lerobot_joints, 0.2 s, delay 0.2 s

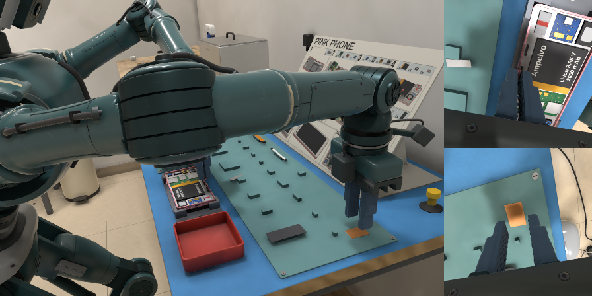R joints 111 47 -120 72 -72 81 23, 550 -360 37, 0 0 -100, -5 -100 0, 25. L joints 116 -6 -109 91 -62 69 -3, 359 -106 42, 0 0 -100, -100 1 0, 4. Torso joints 263. Base. Camera 222 -735 376, 26 88 -40, 95 -31 -9
{"right_j1.pos": 110.7, "right_j2.pos": 46.9, "right_j3.pos": -119.8, "right_j4.pos": 71.9, "right_j5.pos": -72.3, "right_j6.pos": 81.0, "right_j7.pos": 22.9, "right_grip.pos": 23, "left_j1.pos": 116.4, "left_j2.pos": -6.1, "left_j3.pos": -109.4, "left_j4.pos": 91.0, "left_j5.pos": -62.5, "left_j6.pos": 69.4, "left_j7.pos": -2.9, "left_grip.pos": 3, "t1.pos": 263.5, "forward.pos": 0.0, "left.pos": 0.0, "turn_left.pos": 0.0}

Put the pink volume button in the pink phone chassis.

{"right_j1.pos": 110.7, "right_j2.pos": 46.9, "right_j3.pos": -119.8, "right_j4.pos": 72.0, "right_j5.pos": -72.3, "right_j6.pos": 81.0, "right_j7.pos": 23.0, "right_grip.pos": 23, "left_j1.pos": 115.5, "left_j2.pos": -6.1, "left_j3.pos": -110.1, "left_j4.pos": 90.8, "left_j5.pos": -62.9, "left_j6.pos": 69.1, "left_j7.pos": -3.3, "left_grip.pos": 3, "t1.pos": 263.5, "forward.pos": -0.2, "left.pos": 0.0, "turn_left.pos": 0.0}
